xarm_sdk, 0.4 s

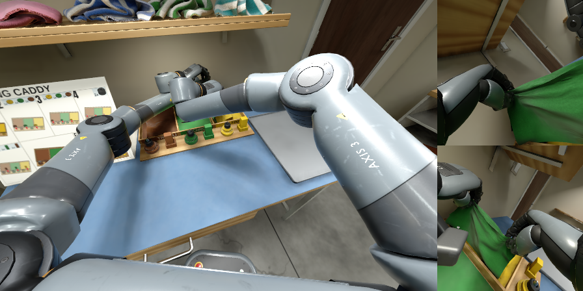R 707 73 946, 44 -14 -89, 65 -63 42, 0, tips 16 45 120, 24 57 124, 6 58 124, -13 51 121. L 864 133 954, 58 -42 -69, -52 46 -72, 0, tips 18 -48 119, 25 -61 125, 6 -59 124, -13 -53 121. Base. Head 5 49. Camera 128 6 1296, 66 5 -75, 8 -100 0
right.set_servo_cartesian([707.2, 72.7, 945.9, 154.5, -11.1, 50.9])
right.set_gripper_position(0)
right.move_thumb(15.8, 44.9, 120.3)
right.move_index(24.4, 57.5, 124.3)
right.move_middle(5.6, 57.9, 124.4)
right.move_ring(-12.9, 51.3, 121.1)
left.set_servo_cartesian([864.3, 132.8, 954.1, -134.1, 2.5, -128.5])
left.set_gripper_position(0)
left.move_thumb(17.5, -48.4, 119.0)
left.move_index(24.8, -60.9, 124.8)
left.move_middle(5.6, -59.2, 124.4)
left.move_ring(-13.1, -53.5, 121.2)
base.move(0.0, 0.0, 0.0)
head.move(4.7, 48.6)

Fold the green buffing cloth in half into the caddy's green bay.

right.set_servo_cartesian([705.0, 81.2, 931.6, 158.6, -11.8, 50.6])
right.move_thumb(21.3, 71.8, 105.3)
right.move_index(22.5, 36.3, 114.3)
right.move_middle(5.6, 46.4, 119.2)
right.move_ring(-13.2, 52.1, 121.1)
left.set_servo_cartesian([861.7, 142.6, 939.4, -137.9, 3.9, -128.9])
left.move_thumb(21.6, -70.7, 105.9)
left.move_index(22.8, -37.9, 114.8)
left.move_middle(5.6, -48.8, 119.2)
left.move_ring(-13.2, -53.4, 121.3)
